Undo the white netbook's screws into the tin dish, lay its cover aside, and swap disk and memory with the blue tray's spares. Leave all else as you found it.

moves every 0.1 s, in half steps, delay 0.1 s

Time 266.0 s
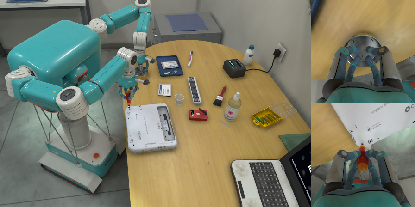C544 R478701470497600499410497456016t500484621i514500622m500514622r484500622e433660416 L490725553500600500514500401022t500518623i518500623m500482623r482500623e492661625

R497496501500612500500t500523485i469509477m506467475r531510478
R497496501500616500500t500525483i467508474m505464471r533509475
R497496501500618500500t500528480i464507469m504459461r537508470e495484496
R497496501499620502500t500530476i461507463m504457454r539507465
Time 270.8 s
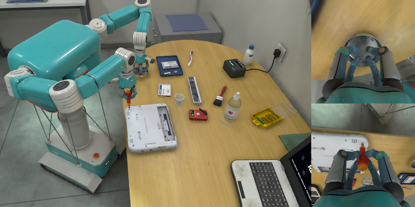C544 R478701471501600502544497590016t500485621i514500622m500515622r484500622e430651415 L490725553500600500514500401022t500518623i518500623m500482623r482500623e492661625

R499504497498382499500i461507464m505461464r539508465
R499504497499380497500i461507464m505461464r539508465
R498504499500380500500i461507464m505461464r539508465e504518500
R498504499500380500500i461507464m505461464r539508465
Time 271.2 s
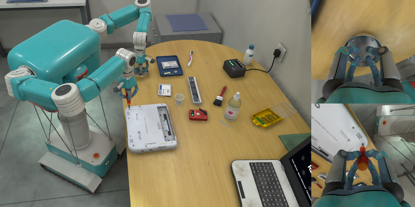C544 R478701470500600502460498592016t500485621i514500622m500514622r484500622e431655414 L490725553500600500514500401022t500518623i518500623m500482623r482500623e492660625

R500504500498380499500i461507464m505461464r539508465
R501504498499380497500i461507464m505461464r539508465e507514505
R501504498501380498500i461507464m505461464r539508465
R500504500500380500500i461507464m505461464r539508465
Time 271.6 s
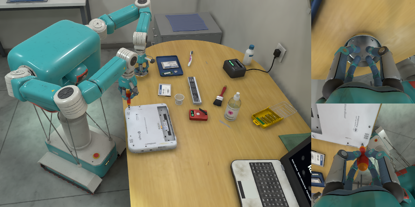C544 R478701470498600501404498528016t500485621i514500622m500515622r484500622e432658415 L490725553500600500514500401022t500518623i518500623m500482623r482500623e492661625

R500504500498388499500i461507464m505461464r539508465e503506503
R500504500498428499500i461507464m505461464r539508465
R498504499500470500500i461507464m505461464r539508465
Ri461507465m505461464r539508466
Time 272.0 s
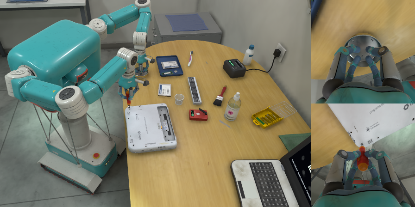C544 R478701470498600499410498457016t500485621i514500622m500515622r484500622e433659416 L490725553500600500514500401022t500518623i518500623m500482623r482500623e492660625

Ri461507465m505461464r539508466
Rt500529478i461507464m505461464r539508466
R499498502i461507464m505461464r539508466
R500494500500508500500i461507464m505461463r539508465
R497494501500548500500i461507464m504460463r539508466
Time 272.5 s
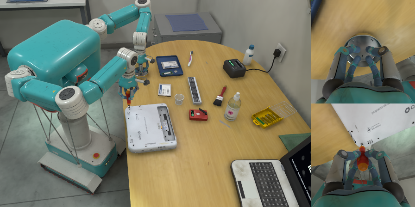C544 R478701470497600500411498455016t500485621i514500622m500514622r484500622e433659416 L490725553500600500514500401022t500518623i518500623m500482623r482500623e492660625

R496494500498592499500t500528480i463508468m505462467r537509469
R496496500497614501500t500523485i469509477m506468476r531510478
R497496503500616500500t500525483i467508473m505465471r533509475e495486496
R499496504500616500500t500528480i464507469m504460461r537508471
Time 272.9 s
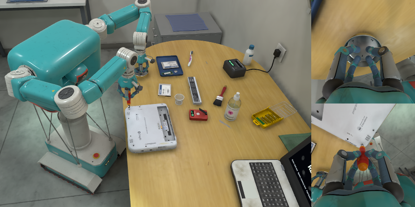C544 R478700470498600500402498520017t500484622i514500622m500515622r484500622e432658415 L490725553500600500514500401022t500518623i518500623m500482623r482500623e492660625

R497496501500618500500t500530477i461507464m504457454r539507466
R497496501500618500500i461507464m504459459r539507466e494484498
R497496503500618500500i461507464m505461464r539507465
R499498504502618501500i461507464m505462465r539508466
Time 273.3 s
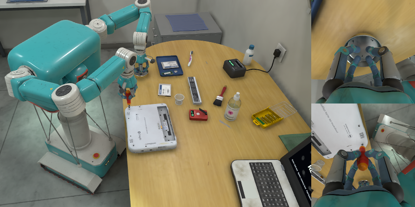C544 R478700470500600502452498588016t500484622i514500622m500514622r484500622e431655415 L490725553500600500514500401022t500518623i518500623m500482623r482500623e492661625

R500498504502618501500i461507464m504460463r539508466e494480500
R499498502499618502500i461507464m504460461r539508466
R499496502499618502500i461507464m504460461r539508465
R499498502499618502500i461507464m504460462r539508465
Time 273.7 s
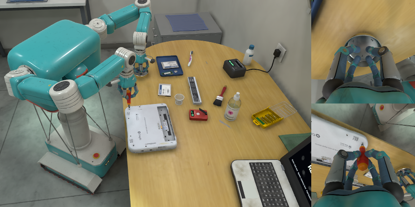C544 R478700471501600502536498593016t500484621i514500622m500514622r484500622e430651415 L490725553500600500514500401022t500518623i518500623m500482623r482500623e492660625

R502496501500618500500i461507464m505460463r539508466e494478504
R501496503500618500500i461507464m504460463r539508466
R500496500500616500500i461507464m504460462r539508466
R500498500500618500500i461507464m504460462r539508466e496476509
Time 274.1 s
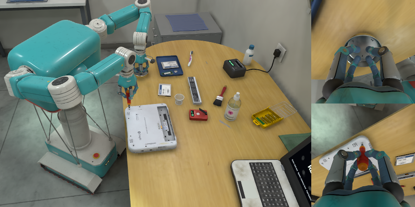C544 R479700471502600500595498532016t500484621i514500622m500514622r484500622e429647416 L490725553500600500514500401022t500518623i518500623m500482623r482500623e492661625

R500498500500620500500i461507464m504460462r539508465
R500496500500618500500i461507464m504460462r539508465
R498498499501616503500i461507464m504460462r539508465e498478512
R500496500500618500500i461507464m504460462r539508465
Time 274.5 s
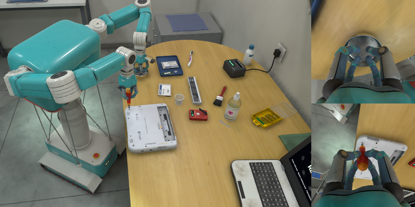C544 R479700470502600499586498448016t500484621i514500622m500514622r484500622e429642418 L490725553500600500514500401022t500518623i518500623m500482623r482500623e492660625

R498496499500618500500i461507464m504460462r539508465
R498498499500618500500i461507464m504460462r539508465e496480511
R499498497499610502500i461507464m504460462r539508465
R497496501500570500500i461507464m504460462r539508465
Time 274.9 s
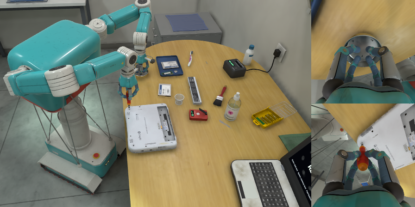C544 R479700470500600498516498401016t500484621i514500622m500514622r484500622e428637420 L490725553500600500514500401022t500518623i518500623m500482623r482500623e492661625

R497496501500526500500i461507464m504460462r539508465
Rt500528480i463508468m505462466r537509469
Rt500523485i469509477m506468475r531510478
Ri470509478m506468475r530510479
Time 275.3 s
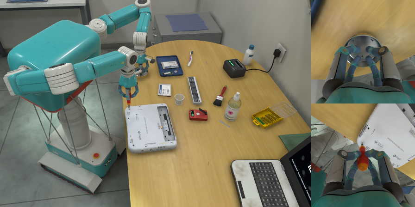C544 R479700470499600498495498400017t500484622i514500622m500515622r484500622e427636421 L490725553500600500514500401022t500518623i518500623m500482623r482500623e492661625

R497500501i470509478m505464470r530510479
R497502501t500523486i470509478m505464470r530510480
R500504500i470509478m505464470r530510480
R500508500500492500500t500526483i467508474m505462465r534509475
R497508501500452500500t500528479i464507469m504459460r537508470e503510497
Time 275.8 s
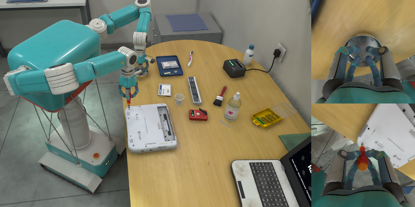C544 R479700470500600498495498400017t500484622i514500622m500514622r484500622e427636421 L490725553500600500514500401022t500518623i518500623m500482623r482500623e492660625

R497508501500408500500t500530476i461507464m504458457r539507465e505516493
R498508499500386500500i461507464m504460461r539507465
R497506501500382500500i461507464m505462466r539507466
R497506501500380500500i461507464m505462465r539507466
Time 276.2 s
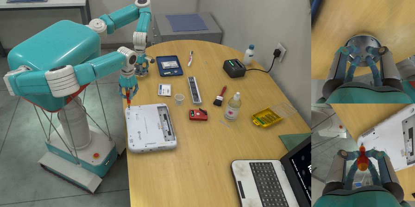C544 R479700470501600498548498412016t500484621i514500622m500514622r484500622e428638420 L490725553500600500514500401022t500518623i518500623m500482623r482500623e492661625

R497506501500380500500i461507464m505461464r539507466e504524489
R497506501500380500500i461507464m505460463r539507466
R497506501501380498500i461507464m505460463r539507466
R496506500501380498500i461507464m505461464r539507466e502524488
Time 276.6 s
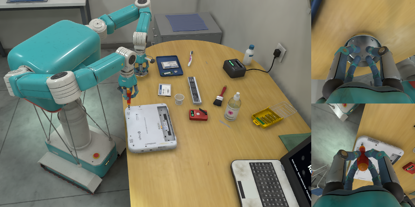C544 R479700471502600499598498480016t500485621i514500622m500515622r484500622e429643417 L490725553500600500514500401022t500518623i518500623m500482623r482500623e492661625

R496504499498380499500i461507464m505461464r539507466
R496504500498382499500i461507464m505461464r539508466
R497504501500380500500i461507464m505461464r539508466e505526493
R496504499500380500500i461507464m505461463r539508466
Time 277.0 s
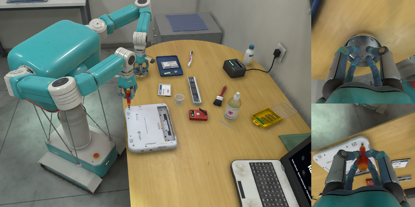C544 R478701471502600501578498563016t500485621i514500622m500515622r484500622e430648415 L490725553500600500514500401022t500518623i518500623m500482623r482500623e492661625

R496504499498380499500t500530477i461507464m505461464r539508466e504522495
R499504497498380499500i461507464m505461464r539508466
R499504497500378500500i461507464m505461464r539508466e506520500
R499504497500380500500i461507464m505461464r539508466
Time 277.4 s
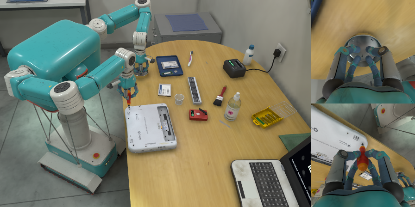C544 R478701471501600502502498600016t500485621i514500622m500515622r484500622e431652415 L490725553500600500514500401022t500518623i518500623m500482623r482500623e492660625

R499504497501380498500i461507464m505461464r539508466
R498504499501380498500i461507464m505461464r539508466e504514500
R498504499498380499500i461507464m505461464r539508466
R500504500498380499500t500529477i461507464m505461464r539508466
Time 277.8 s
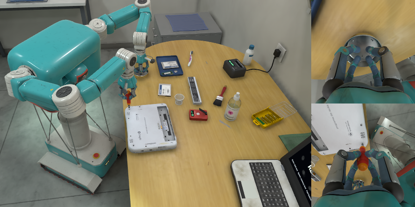C544 R478701470499600503425497566016t500485621i514500622m500515622r484500622e431656415 L490725553500600500514500401022t500518623i518500623m500482623r482500623e492661625

R501504498500380500500i461507464m505461464r539508466
R501504498501380498500i461507464m505461464r539508466e504512501
R500504500499388497500i461507464m505461463r539508466
R500504500498428499500i461507464m505461464r539508466
